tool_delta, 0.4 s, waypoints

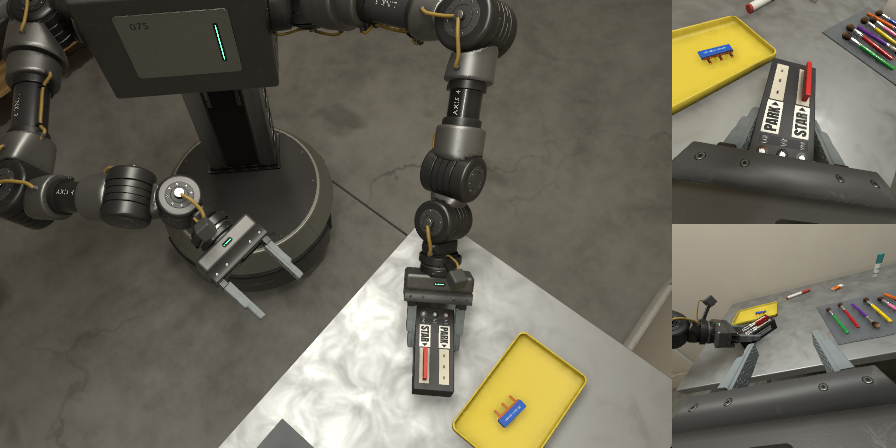R -121 880 340, 73 28 -62, -65 0 -76, 76. L 132 1007 298, -7 62 -78, -100 0 9, 65. Camera 1026, -3 89 46, 100 3 0

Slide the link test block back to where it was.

R500499500500501500500 L502501498500500500527
